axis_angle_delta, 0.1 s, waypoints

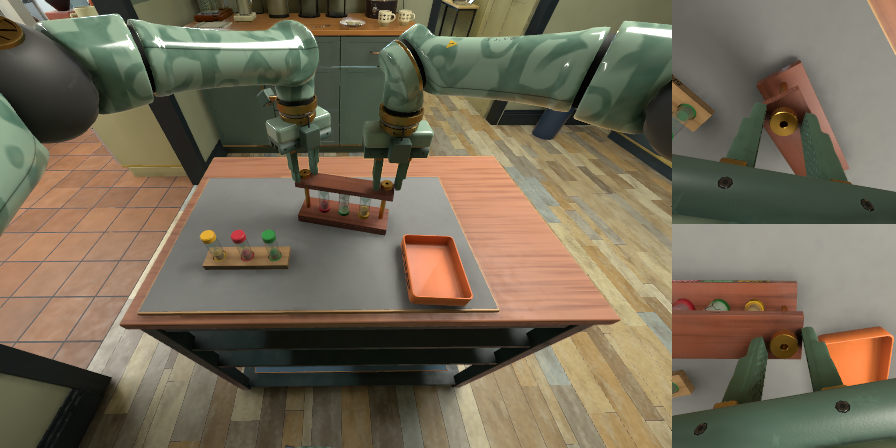R 610 -66 916, 0 0 -100, 10 -100 0, 33. L 635 107 914, 0 0 -100, 67 -75 0, 34. Camera 207 6 1234, 67 5 -74, 8 -100 0

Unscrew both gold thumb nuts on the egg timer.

right position: 0.0 0.0 0.0; rotation: 0.00 0.00 -1.00 32.9
left position: 0.0 0.0 0.0; rotation: 0.00 -0.01 -1.00 32.9
